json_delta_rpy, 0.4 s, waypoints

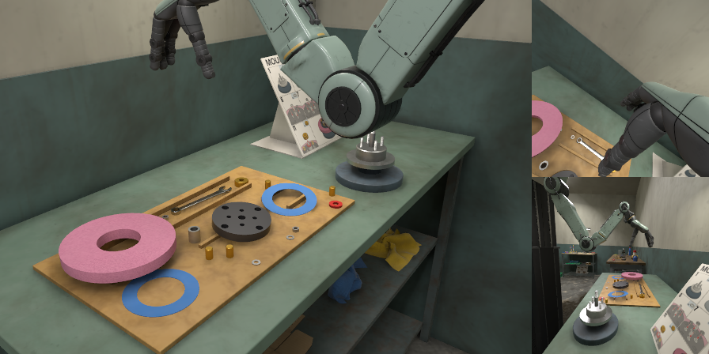R 621 182 325, 0 0 -100, 95 32 0, 115, tips 19 -13 148, 27 125 149, 5 126 150, -16 126 145. Base. Camera -206 556 493, 75 -52 -41, -57 -83 0

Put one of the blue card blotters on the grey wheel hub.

{"arm": {"thumb": {"thumb_x": -0.1, "thumb_y": 0.0, "thumb_z": 0.0}}, "base": {"forward": -44.9, "left": 0.0, "turn_left": 0.0}}
